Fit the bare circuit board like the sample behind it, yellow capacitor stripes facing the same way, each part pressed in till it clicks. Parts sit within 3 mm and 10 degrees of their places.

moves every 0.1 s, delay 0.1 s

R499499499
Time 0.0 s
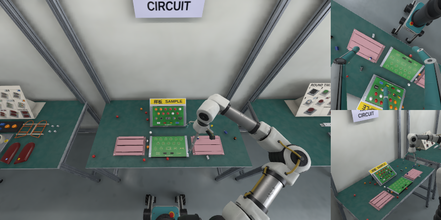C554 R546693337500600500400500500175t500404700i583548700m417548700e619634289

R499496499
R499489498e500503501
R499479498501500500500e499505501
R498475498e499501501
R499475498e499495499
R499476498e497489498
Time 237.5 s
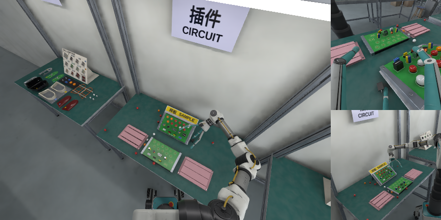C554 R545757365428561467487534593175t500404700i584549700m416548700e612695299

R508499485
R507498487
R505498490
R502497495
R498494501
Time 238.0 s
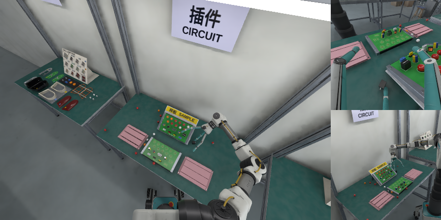C554 R549757360428561467487534593175t500404700i584549700m416548700e617694294

R496487503
R497480502
R499477499
R500479499
R499486499
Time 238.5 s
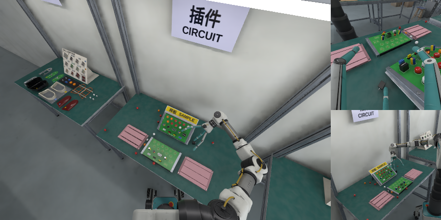C554 R548752360428561467487534593175t500404700i584549700m416548700e618692294

hold
hold
hold
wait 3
R494501496502495494500
R489503493504491488500
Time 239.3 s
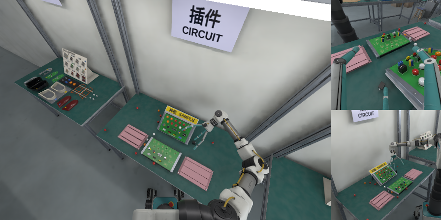C554 R548748360428561467487534593175t500404700i584549700m416548700e618691294

R485505491506487484500
R486506491506487483500
R487507490506487483500
R488508490506487483500e492495513
R488509490506487483500
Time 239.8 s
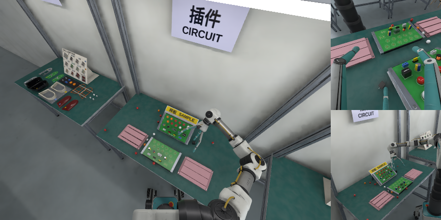C554 R545752357449577462478532592175t500404700i584549700m416548700e615690299

R489509490506487483500
R491510490506487482500
R492510490507487482500
R492511489506487483500
R493511490506488484500
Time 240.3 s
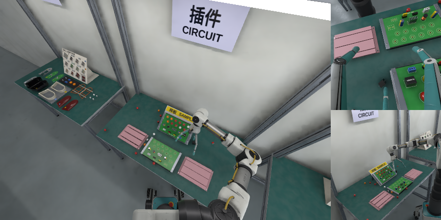C554 R543758353479590462468530590175t500404700i584549700m416548700e611689304

R495515492505491487500
R497520495503494492500
R499522497
R500519499
R499512499
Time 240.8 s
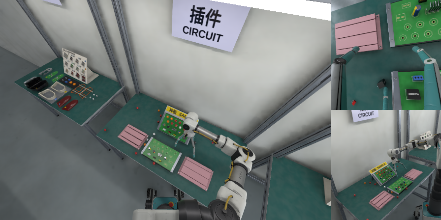C554 R543766350499594466461531587175t500404700i584549700m416548700e606691307

hold
hold
hold
R499498494
R499498489
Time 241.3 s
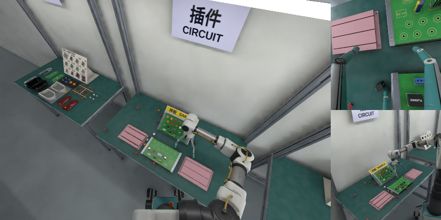C554 R543769350499594466461531587175t500404700i584549700m416548700e606693307

R499499485
R499499484
R499499484
R498498484
R498499484
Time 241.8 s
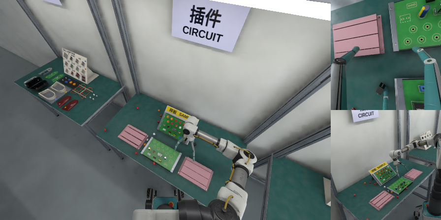C554 R543769344499594467461531587175t500404700i584549700m416548700e609693304

R498498486
R499496493
R499492501
R499485506
R499478505
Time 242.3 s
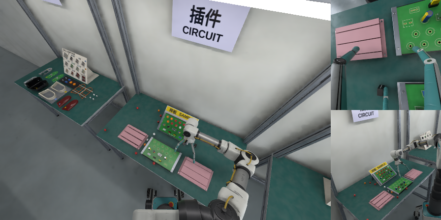C554 R543767341499594466461531587175t500404700i584549700m416548700e610693303

R499474503
R499476502
R499483502
R499491500
hold
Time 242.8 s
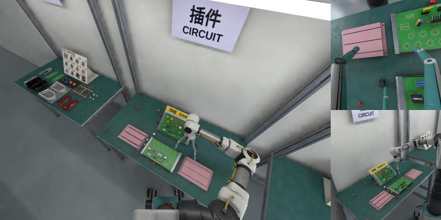C554 R543759343499594466461531587175t500404700i584549700m416548700e610690304

hold
hold
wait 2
B496500500
B483500501
B467500502
